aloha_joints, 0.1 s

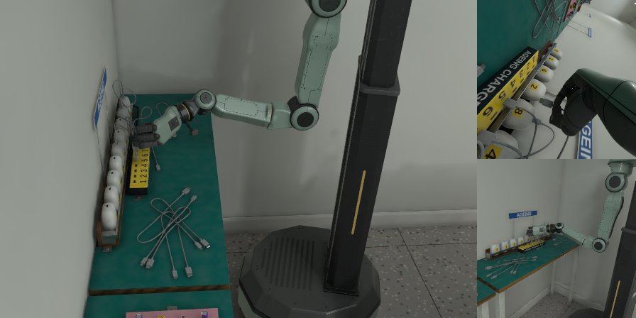R joints -16 -1 106 51 -39 -128, 630 256 139, 95 14 -26, -13 99 4, 0, tips 22 46 129, 25 64 131, 8 54 76, -14 52 68. Torso joints 655. Base. Camera 91 1732 1114, 11 -82 -56, -99 -16 4
[-0.282, -0.024, 1.857, 0.883, -0.683, -2.236, 0.00, 0.022, 0.046, 0.129, 0.025, 0.064, 0.131, 0.008, 0.054, 0.076, -0.014, 0.052, 0.068, 0.655, 0.000, 0.000, 0.000]

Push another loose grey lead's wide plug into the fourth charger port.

[-0.289, -0.034, 1.808, 0.943, -0.626, -2.321, 0.00, 0.023, 0.050, 0.127, 0.025, 0.059, 0.128, 0.008, 0.054, 0.076, -0.014, 0.052, 0.068, 0.655, 0.000, 0.000, 0.000]
